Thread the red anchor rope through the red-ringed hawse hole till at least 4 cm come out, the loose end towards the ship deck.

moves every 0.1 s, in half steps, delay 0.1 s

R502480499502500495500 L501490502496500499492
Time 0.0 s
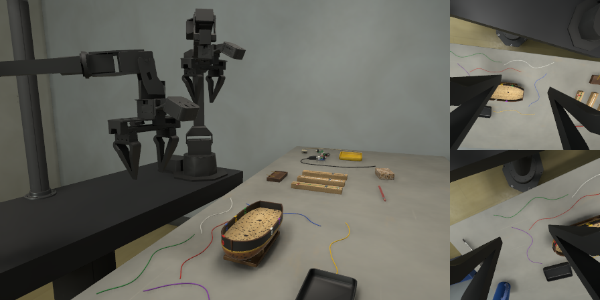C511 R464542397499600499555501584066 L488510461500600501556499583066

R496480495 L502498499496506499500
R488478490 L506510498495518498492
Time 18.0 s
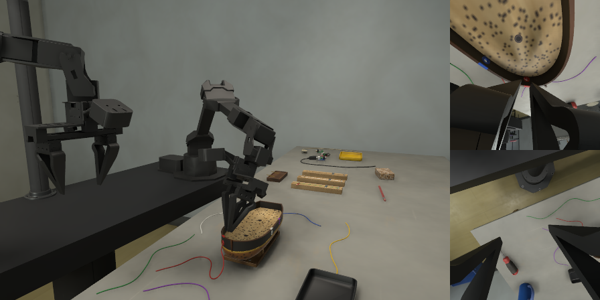C511 R440543377498600499555502583066 L501573398465588467533479408013

L497506486494506508500
L495500485494506506500
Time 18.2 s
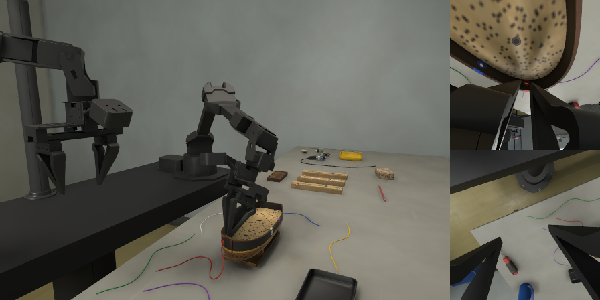C511 R440543377498600499555502583066 L501575397462587468532479407013

L490496484493504505500
L488492483
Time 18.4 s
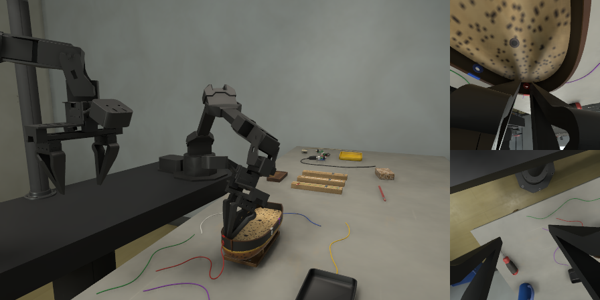C511 R440543377498600499555502583066 L500577397460586468531480407013

L490488483494502502500
L490486483
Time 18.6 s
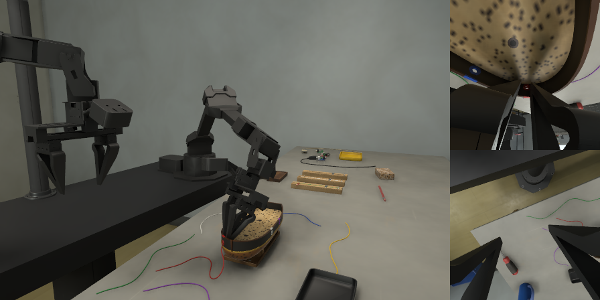C511 R440543377498600499555502583066 L500577397460586468531479407013

hold
hold
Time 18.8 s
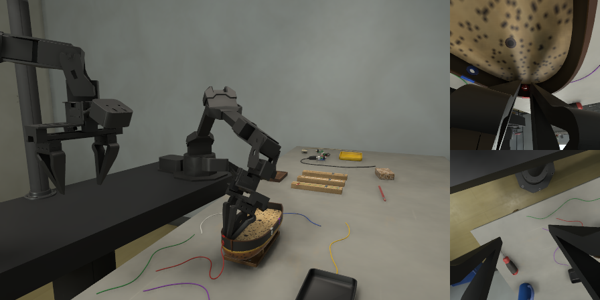C511 R440543377498600499555502583066 L500577396459586468531480407013

hold
L490464484490500497500
L493448481488500496500
L492446484
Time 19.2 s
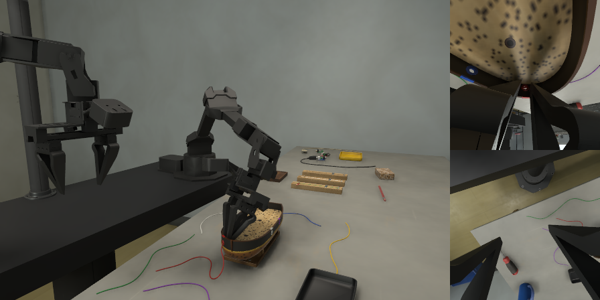C511 R440543377498600499555502583066 L501577396460586467531479407013

L490448489490500497500
L488448491
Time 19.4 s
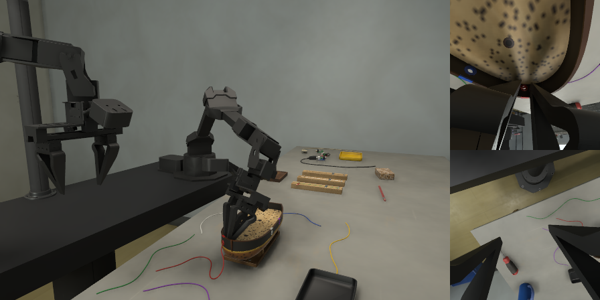C511 R440543377498600499555502583066 L501577396460586467531479407013

hold
L488448491491502499500
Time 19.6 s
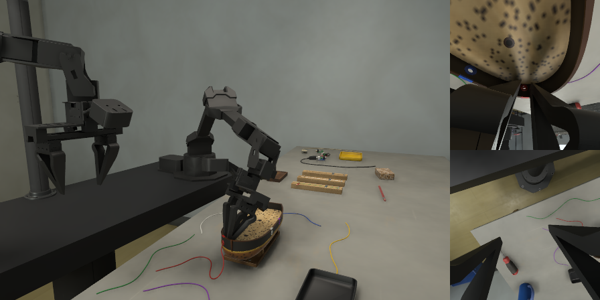C511 R440543377498600499555502583066 L501577396460586467532479407013

L490450489
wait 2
L492446488
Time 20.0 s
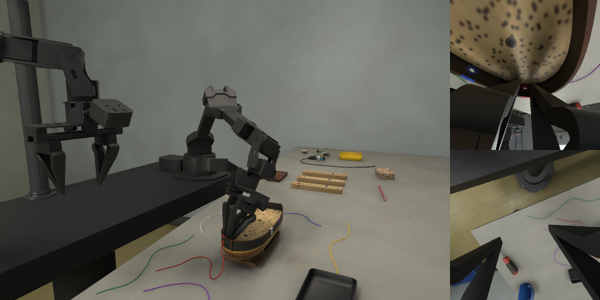C511 R440543377498600499555502583066 L500577397460586468531480407013

L492444488
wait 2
L491444486489502498487
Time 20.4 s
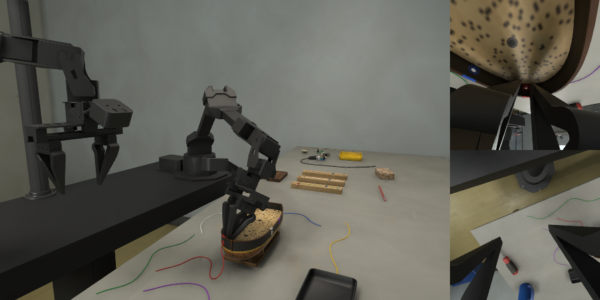C511 R440543377498600499555502583066 L500577397460586468531480407013

hold
hold
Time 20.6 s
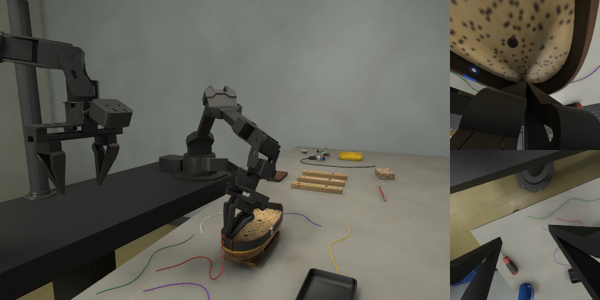C511 R440543377498600499555502583066 L500577397460586468531480407000

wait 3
L505448490490498495500
L514450493
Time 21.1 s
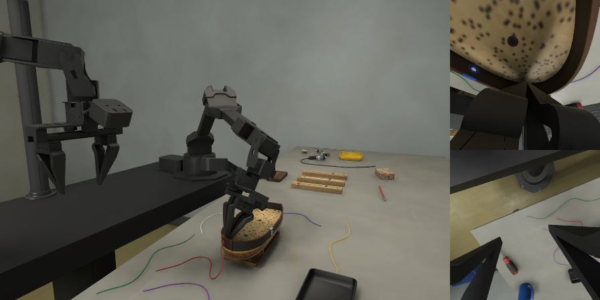C511 R440543377498600499555502583066 L500577397460586468531480407000

L522450496492496494500
L528452501492494494500
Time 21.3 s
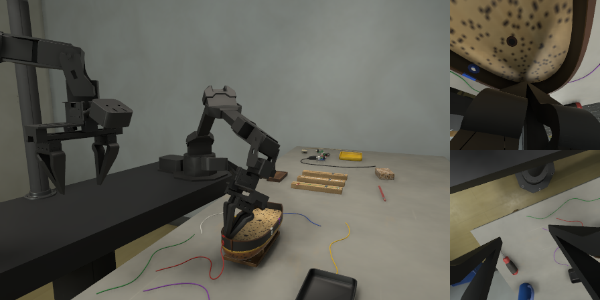C511 R440543377498600499555502583066 L501577397461586468531480407000

L533450503491492493500
L533448503
